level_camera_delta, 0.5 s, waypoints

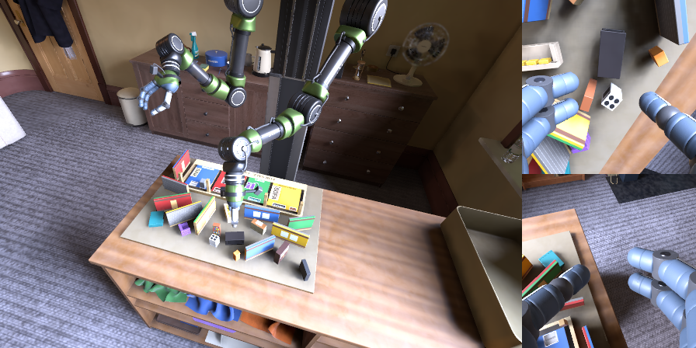R -363 441 790, -51 64 -57, -83 -20 52, 30, tips 0 -24 146, 12 23 147, -12 23 147. L -36 653 500, 0 100 3, 10 3 -99, 48, tips 0 33 145, 12 -32 146, -12 -32 146. Base. Camera 825, 6 68 73, 100 -8 0

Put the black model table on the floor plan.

R500552501500500500501t500500500i500500500m500500500 L501557501500500500499t500500500i500500500m500500500 B500500500
